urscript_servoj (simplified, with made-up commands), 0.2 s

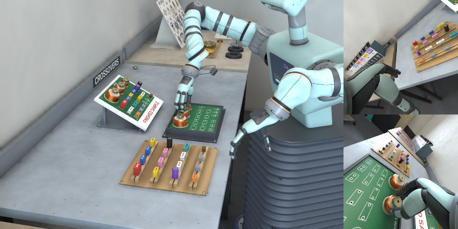R joints 117 59 -99 119 -124 49 -136, 499 -38 908, 0 0 -100, 74 67 0, 29, tips 12 18 105, 18 60 106, 3 60 105. L joints 75 121 -62 111 118 -56 30, 475 471 994, 0 0 -100, -100 1 0, 81, tips 13 10 103, 18 -89 104, 3 -90 105. Torso joints 157. Base. Camera 932 1358 1538, -24 -88 -41, -97 26 1
right: servoj([2.0484, 1.0312, -1.7341, 2.0798, -2.1601, 0.8634, -2.3809])
right: rq_move(163)
right: set_thumb([0.012, 0.018, 0.105])
right: set_index([0.018, 0.060, 0.106])
right: set_middle([0.003, 0.060, 0.105])
left: servoj([1.3015, 2.1127, -1.0811, 1.9363, 2.0662, -0.9751, 0.5152])
left: rq_move(0)
left: set_thumb([0.013, 0.010, 0.103])
left: set_index([0.018, -0.089, 0.104])
left: set_middle([0.003, -0.090, 0.105])
set_torso([0.157])
set_base([0.000, 0.000, 0.0000])

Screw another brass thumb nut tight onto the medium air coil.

right: servoj([2.0453, 1.0295, -1.7312, 2.0797, -2.1729, 0.8754, -2.3518])
right: rq_move(193)
right: set_thumb([0.012, 0.024, 0.105])
right: set_index([0.018, 0.053, 0.106])
right: set_middle([0.003, 0.056, 0.106])
left: servoj([1.3015, 2.1124, -1.0806, 1.9367, 2.0657, -0.9757, 0.5161])
set_base([0.000, 0.000, 0.0002])
